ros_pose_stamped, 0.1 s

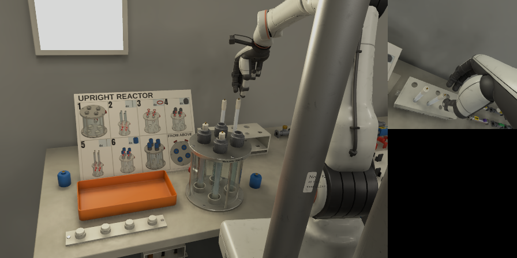R 702 4 281, 0 0 -100, 100 -1 0, 32, tips 22 40 176, 33 93 178, 9 93 178, -14 57 94, -30 55 84. Base. Camera -405 374 642, 89 -16 -42, -15 -99 7
pose: {position: {x: 0.7025, y: 0.0043, z: 0.2815}, orientation: {x: 0.710, y: 0.704, z: -0.001, w: 0.001}}
gripper: {position: 0.0322}
thumb: {thumb_x: 0.0217, thumb_y: 0.0398, thumb_z: 0.1762}
index: {index_x: 0.0334, index_y: 0.0933, index_z: 0.1782}
middle: {middle_x: 0.0091, middle_y: 0.0932, middle_z: 0.1778}
ring: {ring_x: -0.0140, ring_y: 0.0570, ring_z: 0.0939}
little: {little_x: -0.0300, little_y: 0.0555, little_z: 0.0843}
base: {forward: 0.0000, left: 0.0000, turn_left: 0.000}

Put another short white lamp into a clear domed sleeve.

pose: {position: {x: 0.7035, y: 0.0047, z: 0.2726}, orientation: {x: 0.710, y: 0.704, z: -0.001, w: 0.001}}
gripper: {position: 0.0319}
thumb: {thumb_x: 0.0218, thumb_y: 0.0397, thumb_z: 0.1762}
middle: {middle_x: 0.0090, middle_y: 0.0937, middle_z: 0.1779}
ring: {ring_x: -0.0141, ring_y: 0.0572, ring_z: 0.0940}
little: {little_x: -0.0299, little_y: 0.0555, little_z: 0.0841}
